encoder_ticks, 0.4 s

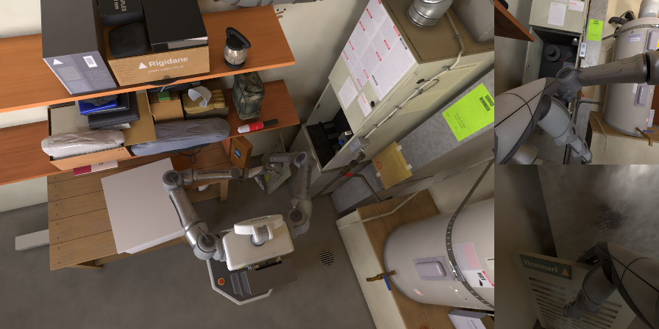R joints 69 45 -120 71 -139 59 9, 648 -446 486, 57 -3 -82, -9 -100 -3, 81, tips 11 2 134, 25 100 135, 6 99 135, -12 100 131. L joints 77 33 -77 118 145 -8 -19, 372 -208 875, -62 -60 -50, -37 79 -49, 104, tips 9 10 133, 25 -112 135, 6 -113 135, -11 -113 131. Torso joints 540. Camera -68 211 2460, 34 -18 -92, -27 -96 9
2833,2556,678,2861,465,2720,2156,81,11,2,134,25,100,135,6,99,135,-12,100,131,2927,2428,1177,3388,3699,1958,1827,104,9,10,133,25,-112,135,6,-113,135,-11,-113,131,540

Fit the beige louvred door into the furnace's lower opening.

2836,2547,694,2792,517,2668,2063,80,11,2,134,25,98,135,6,99,135,-12,100,131,2927,2428,1177,3388,3699,1958,1827,104,9,9,134,25,-112,135,6,-113,135,-11,-113,131,540
